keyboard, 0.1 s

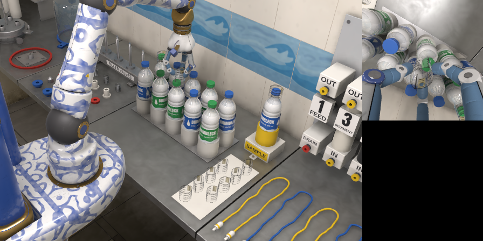R 25 751 1226, -1 100 -1, -69 0 72, 34, tips 0 -25 147, 21 12 147, -21 12 146. Base. Camera 1027, 2 62 78, 100 -4 0

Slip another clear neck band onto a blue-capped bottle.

> a3 w24 x15
